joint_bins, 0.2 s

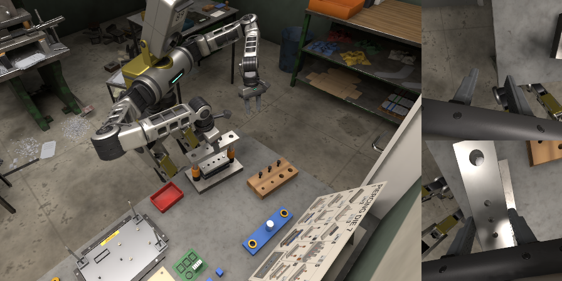R joints 122 58 -108 122 -71 77 0, 377 -183 175, 10 18 -98, 88 -48 0, 52. L joints 113 43 -106 116 -84 71 38, 423 117 143, 21 -14 -97, -57 -82 -1, 43. Torso joints 386. Base. Camera 721 -782 935, -35 59 -73, 88 47 -3

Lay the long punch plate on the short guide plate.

128 128 127 130 125 127 132 92 128 128 128 128 128 128 128 99 128 128 128 128
